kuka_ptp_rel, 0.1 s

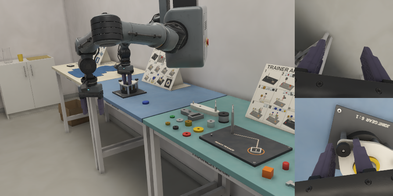R joints 104 59 -126 91 -66 7 -131, 483 -440 97, 0 0 -100, 95 -32 0, 35. L joints 120 65 -129 125 -74 4 56, 379 340 172, 0 0 -100, 100 -1 0, 67. Torso joints 474. Base. Camera -188 1470 601, 26 -92 -30, -97 -25 -7

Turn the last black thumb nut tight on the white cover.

R: PTP_REL {A1 0.12, A2 0.17, A3 -0.02, A4 0.30, A5 0.07, A6 -0.11, A7 -1.98}
R: GRIP(0.0)
